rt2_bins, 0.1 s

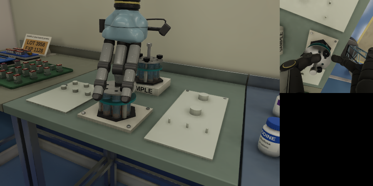R 382 -321 114, 0 1 -100, -100 -5 0, 27, tips 0 -27 157, 30 124 158, 0 24 160, -30 120 161. Camera -119 -462 295, 91 18 -37, 21 -98 4

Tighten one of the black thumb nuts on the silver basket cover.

0 128 128 125 128 128 138 209 128 128 128 128 128 128 128 128 128 128 128 128
